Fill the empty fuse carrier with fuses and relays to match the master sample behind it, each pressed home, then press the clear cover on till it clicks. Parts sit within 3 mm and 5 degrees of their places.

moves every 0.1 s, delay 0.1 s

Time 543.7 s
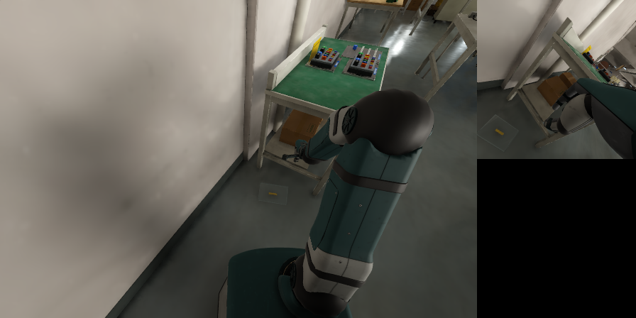C550 R568657391504598517522483596012t515528625i515567626m507544574e551539303 E500550

R500521500e500520501
R500520500e500520500
R500519500e500520499
R500518500e500519498
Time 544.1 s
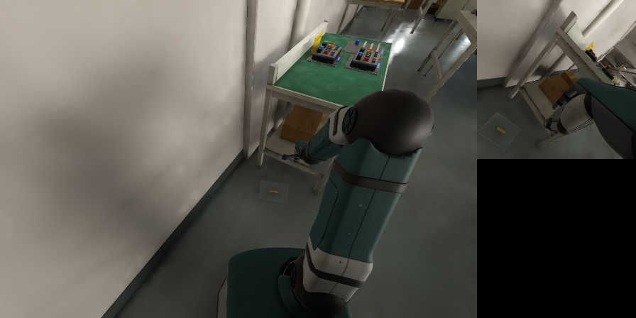C550 R568657391504598517522483596012t515528625i515567626m507544574e551539303 E500550

R500515500e499518496
R500511500e499515496
R500508500e500509498
Re500504500
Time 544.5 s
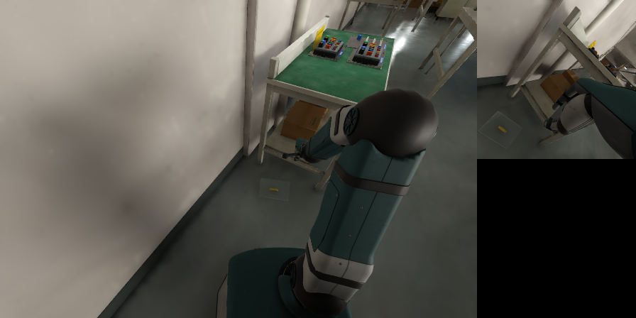C550 R568655391504598517522482596012t515528625i515567626m507544574e551538302 E500550

hold
hold
hold
R500503500
R500507500e500506501
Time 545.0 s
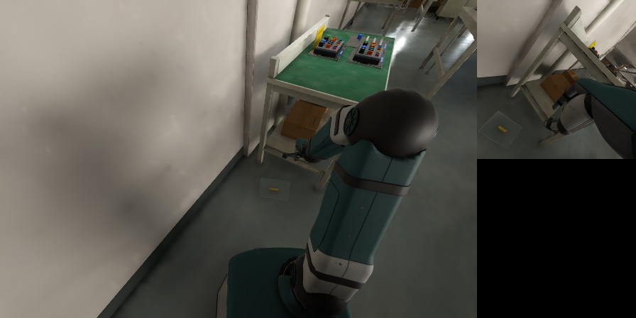C550 R568656391504598517522482596012t515528625i515567626m507544574e551538302 E500550

R500511500e500511499
R500514500e500515498
R500517500e500517499
R500521500e500520501
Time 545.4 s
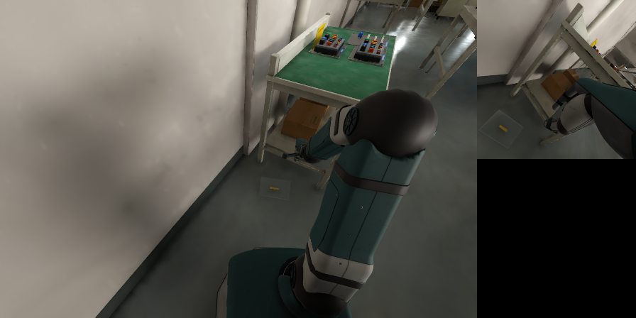C550 R568656391504598517522483596012t515528625i515567626m507544574e551539302 E500550

R500524500e501522503
R500525500e501522504
R500522500e501521502
R500520500e500520500
